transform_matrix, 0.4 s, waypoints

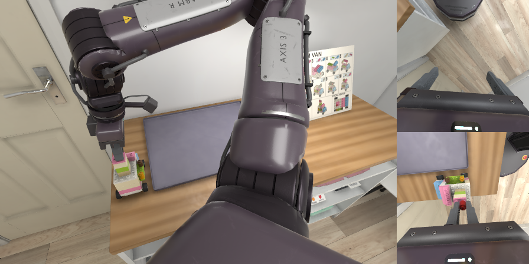R 412 -254 185, 9 8 -99, -70 71 0, 14. L 505 90 139, 0 0 -100, 0 100 0, 110. Base. Head -63 43. Camera 93 -75 545, 33 -65 -69, -89 -45 0
right matrix: -0.708 -0.700 0.088 0.412 -0.695 0.714 0.085 -0.254 -0.122 -0.001 -0.993 0.185; gripper: 0.014
left matrix: -1.000 0.000 -0.003 0.505 0.000 1.000 0.002 0.090 0.003 0.002 -1.000 0.139; gripper: 0.110
base: 0.000 0.000 0.000
head: -1.098 0.752

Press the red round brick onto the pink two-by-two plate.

right matrix: -0.708 -0.700 0.090 0.412 -0.695 0.714 0.085 -0.254 -0.124 -0.002 -0.992 0.188; gripper: 0.000
left matrix: -1.000 0.000 -0.003 0.504 0.000 1.000 0.002 0.090 0.003 0.002 -1.000 0.140
